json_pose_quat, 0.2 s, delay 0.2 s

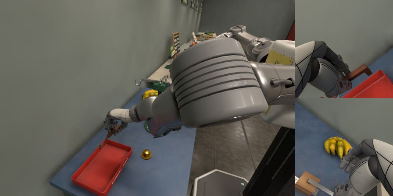R 492 -344 190, 0 0 -100, 100 -1 0, 36, tips 14 25 134, 26 77 135, 7 77 135, -10 43 71. L 696 290 176, 34 16 -93, -94 1 -34, 7, tips 16 -37 134, 26 -60 136, 7 -61 135, -11 -47 60. Base. Camera 387 704 616, 30 -82 -48, -93 -36 3
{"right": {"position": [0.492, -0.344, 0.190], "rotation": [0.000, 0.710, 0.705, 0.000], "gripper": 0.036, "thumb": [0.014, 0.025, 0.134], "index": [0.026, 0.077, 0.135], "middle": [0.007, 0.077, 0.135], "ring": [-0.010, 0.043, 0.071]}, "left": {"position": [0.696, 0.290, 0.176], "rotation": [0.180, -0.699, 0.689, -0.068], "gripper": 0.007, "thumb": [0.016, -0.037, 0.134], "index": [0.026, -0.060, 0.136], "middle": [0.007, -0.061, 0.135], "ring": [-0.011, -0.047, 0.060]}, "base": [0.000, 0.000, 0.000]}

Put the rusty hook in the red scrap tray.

{"left": {"position": [0.710, 0.320, 0.114], "rotation": [0.199, -0.696, 0.685, -0.077], "gripper": 0.000, "thumb": [0.018, -0.053, 0.128], "index": [0.024, -0.051, 0.132], "middle": [0.007, -0.054, 0.132]}}
